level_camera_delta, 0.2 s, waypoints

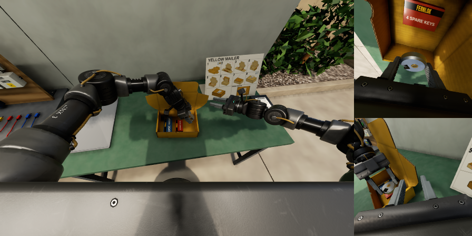R 210 508 455, -79 31 53, 56 -1 83, 36. L 76 590 404, 47 88 1, -2 0 100, 59. Base. Head 0 56. Camera 699, 0 83 56, 100 0 0

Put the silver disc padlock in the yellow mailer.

R501500500 L499517500500500500490 B500500500
